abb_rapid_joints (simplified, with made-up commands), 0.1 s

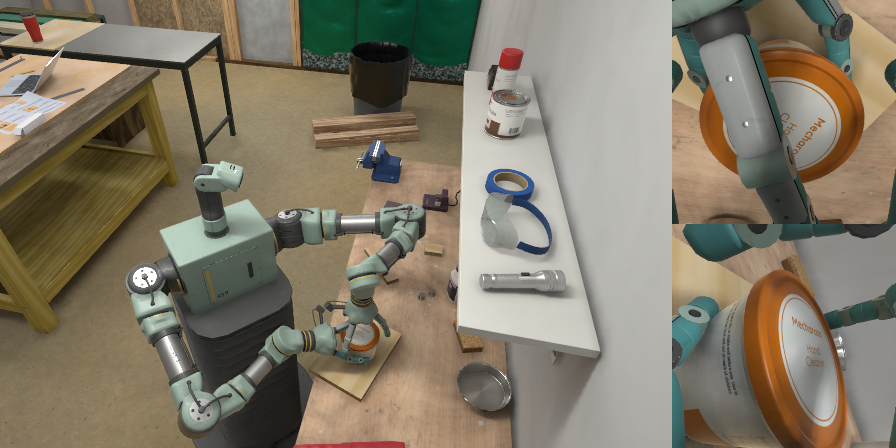R joints 70 6 -100 117 10 -47 147, 369 264 87, 27 93 -25, 87 -12 49, 123, tips 0 -60 152, 71 41 147, -56 37 151. L joints 102 58 -93 131 135 -111 104, 371 260 112, 0 0 -100, -100 8 0, 142, tips 0 82 147, 71 -41 147, -71 -41 147. Torso joints 353. Camera 995 -237 1213, -63 42 -65, 54 84 1
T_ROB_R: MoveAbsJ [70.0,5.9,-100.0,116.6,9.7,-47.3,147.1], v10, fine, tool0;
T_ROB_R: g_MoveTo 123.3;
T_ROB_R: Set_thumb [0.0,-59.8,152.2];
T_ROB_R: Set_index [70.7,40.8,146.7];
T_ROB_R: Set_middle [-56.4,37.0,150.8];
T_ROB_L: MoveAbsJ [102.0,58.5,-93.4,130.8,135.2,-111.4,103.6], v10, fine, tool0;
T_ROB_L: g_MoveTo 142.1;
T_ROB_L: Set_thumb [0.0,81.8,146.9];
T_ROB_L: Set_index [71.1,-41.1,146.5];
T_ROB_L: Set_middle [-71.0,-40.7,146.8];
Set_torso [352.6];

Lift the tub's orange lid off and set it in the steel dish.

T_ROB_R: MoveAbsJ [70.1,5.9,-99.9,116.6,9.6,-47.3,147.1], v40, fine, tool0;
T_ROB_R: g_MoveTo 108.3;
T_ROB_R: Set_thumb [0.0,-37.1,152.3];
T_ROB_R: Set_middle [-36.3,20.6,153.1];
T_ROB_L: MoveAbsJ [102.1,58.4,-93.4,130.9,135.1,-111.4,103.8], v10, fine, tool0;
T_ROB_L: Set_thumb [0.0,77.8,146.9];
T_ROB_L: Set_index [67.1,-39.1,146.5];
T_ROB_L: Set_middle [-67.0,-38.7,146.8];
